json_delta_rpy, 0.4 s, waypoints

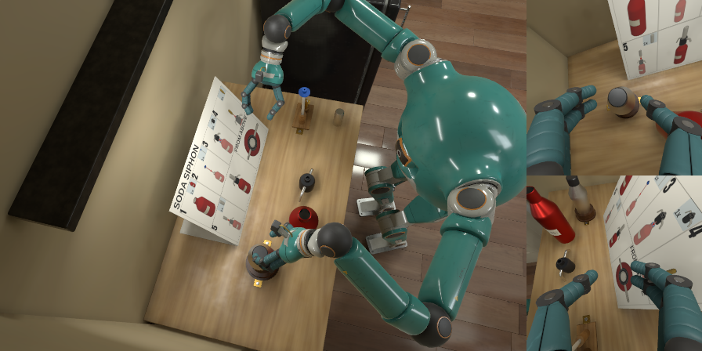R 578 -152 1051, 33 59 -73, 87 -49 0, 46, tips 0 -32 146, 12 31 146, -12 31 147. L 623 249 1057, 61 -19 -77, -57 -78 -26, 62, tips 0 46 145, 12 -33 146, -12 -33 147. Base. Camera 616 454 2028, -2 -38 -92, -99 15 -5

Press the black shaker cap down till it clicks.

{"right": {"position": {"x": 0.0, "y": 0.3, "z": -0.4}, "grip": 0.37, "thumb": {"thumb_x": 0.0, "thumb_y": -0.6, "thumb_z": 0.0}, "index": {"index_x": 0.0, "index_y": 0.1, "index_z": -0.1}, "middle": {"middle_x": 0.0, "middle_y": -0.2, "middle_z": 0.0}}, "left": {"position": {"x": -45.0, "y": 13.2, "z": 41.6}, "rotation": {"roll": -0.1, "pitch": 0.2, "yaw": 0.1}, "grip": 0.48, "thumb": {"thumb_x": 0.0, "thumb_y": -5.8, "thumb_z": 0.2}, "index": {"index_x": 0.0, "index_y": -5.0, "index_z": -0.2}, "middle": {"middle_x": 0.0, "middle_y": -5.2, "middle_z": -0.9}}}
